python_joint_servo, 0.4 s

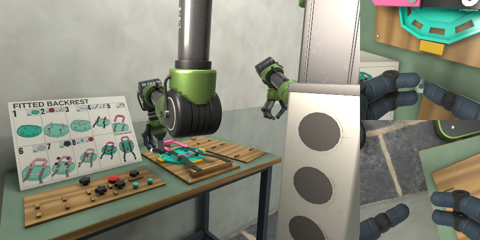R joints 29 -15 128 -37 -95 -120, 307 -425 160, 0 -1 -100, 15 99 -1, 23, tips 0 -20 129, 12 20 131, -12 20 131. L joints -14 -4 105 10 -112 19, 464 116 74, 45 -7 -89, -89 -9 -45, 4, tips 0 13 130, 12 -9 131, -12 -9 131. Torso joints 733. Base. Camera -286 511 355, 80 -56 -19, -57 -82 0
right.servo_j([0.514, -0.256, 2.233, -0.650, -1.658, -2.101])
right.gripper.move(0.023)
right.move_thumb(0.000, -0.020, 0.129)
right.move_index(0.012, 0.020, 0.131)
right.move_middle(-0.012, 0.020, 0.131)
left.servo_j([-0.238, -0.069, 1.826, 0.171, -1.949, 0.324])
left.gripper.move(0.004)
left.move_thumb(0.000, 0.013, 0.130)
left.move_index(0.012, -0.009, 0.131)
left.move_middle(-0.012, -0.009, 0.131)
torso.move(0.733)
base.move(0.000, 0.000, 0.000)

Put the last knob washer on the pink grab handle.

right.servo_j([0.515, -0.257, 2.234, -0.649, -1.657, -2.101])
right.move_index(0.012, 0.019, 0.131)
right.move_middle(-0.012, 0.019, 0.131)
left.servo_j([-0.402, 0.306, 1.349, 0.580, -1.944, 0.996])
left.gripper.move(0.000)
left.move_thumb(0.000, 0.005, 0.126)
left.move_index(0.012, -0.004, 0.128)
left.move_middle(-0.012, -0.004, 0.128)
